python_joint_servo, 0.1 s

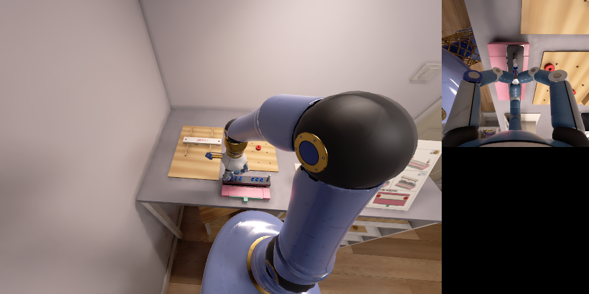R joints -28 8 -3 131 1 40 54, 356 137 101, 1 0 -100, 87 -49 1, 8, tips 0 -12 132, 11 6 132, -10 6 131. Torso joints 596. Base. Head 5 52. Camera 15 157 704, 62 5 -78, 8 -100 0
arm.servo_j([-0.489, 0.148, -0.059, 2.284, 0.009, 0.703, 0.941])
arm.gripper.move(0.008)
arm.move_thumb(0.000, -0.012, 0.132)
arm.move_index(0.011, 0.006, 0.132)
arm.move_middle(-0.010, 0.006, 0.131)
torso.move(0.596)
base.move(0.000, 0.000, 0.000)
head.move(0.079, 0.902)

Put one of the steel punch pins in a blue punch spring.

arm.servo_j([-0.490, 0.153, -0.059, 2.286, 0.008, 0.691, 0.945])
arm.gripper.move(0.000)
arm.move_thumb(0.000, -0.008, 0.130)
arm.move_index(0.005, 0.003, 0.127)
arm.move_middle(-0.004, 0.003, 0.127)
head.move(0.079, 0.900)
